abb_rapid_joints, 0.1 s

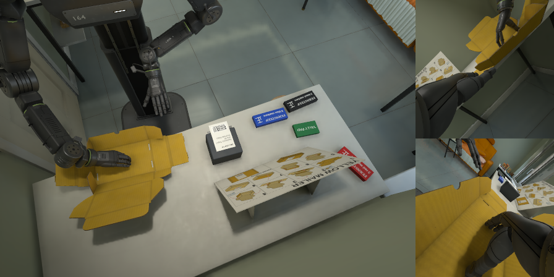R joints 16 27 -38 76 72 -61 -79, 412 -128 773, 2 3 -100, 1 100 3, 81, tips 13 -9 103, 18 89 104, 3 90 105, -11 90 102, -23 88 86. L joints -20 32 -70 107 -64 -67 97, 189 78 782, 26 0 -97, -97 0 -26, 39, tips 65 -68 73, 21 -116 87, 4 -124 91, -13 -114 89, -30 -97 79. Torso joints 852. Base. Camera 792 156 1740, -37 9 -92, 23 97 0
T_ROB_R: MoveAbsJ [15.8,27.4,-38.2,75.9,71.7,-60.9,-79.5], vmax, fine, tool0;
T_ROB_R: g_MoveTo 80.6;
T_ROB_R: Set_thumb [12.8,-9.4,102.9];
T_ROB_R: Set_index [17.7,88.7,104.4];
T_ROB_R: Set_middle [3.3,89.7,105.2];
T_ROB_R: Set_ring [-10.7,90.1,102.0];
T_ROB_R: Set_little [-23.4,87.8,85.6];
T_ROB_L: MoveAbsJ [-19.5,31.8,-69.6,106.8,-64.3,-67.0,96.7], vmax, fine, tool0;
T_ROB_L: g_MoveTo 39.2;
T_ROB_L: Set_thumb [64.9,-68.5,72.7];
T_ROB_L: Set_index [21.4,-116.2,86.6];
T_ROB_L: Set_middle [3.8,-124.3,90.6];
T_ROB_L: Set_ring [-13.4,-114.1,89.3];
T_ROB_L: Set_little [-29.9,-96.8,78.6];
Set_torso [851.9];
Set_base [0.0,0.0,0.0];

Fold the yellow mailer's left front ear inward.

T_ROB_R: MoveAbsJ [16.2,26.9,-39.2,74.4,70.1,-60.9,-78.9], vmax, fine, tool0;
T_ROB_R: g_MoveTo 70.8;
T_ROB_R: Set_thumb [13.8,-6.4,103.1];
T_ROB_R: Set_index [17.8,89.2,104.2];
T_ROB_R: Set_middle [4.9,74.7,107.5];
T_ROB_R: Set_ring [-10.7,90.8,102.1];
T_ROB_L: MoveAbsJ [-19.5,31.8,-69.5,107.0,-64.1,-67.0,96.5], vmax, fine, tool0;
T_ROB_L: g_MoveTo 24.6;
T_ROB_L: Set_thumb [49.2,-85.3,63.2];
T_ROB_L: Set_index [21.8,-118.6,84.1];
T_ROB_L: Set_middle [3.8,-128.4,85.7];
T_ROB_L: Set_ring [-14.8,-120.5,83.3];
T_ROB_L: Set_little [-33.1,-102.5,72.6];
Set_torso [851.1];
Set_base [0.0,0.1,0.0];
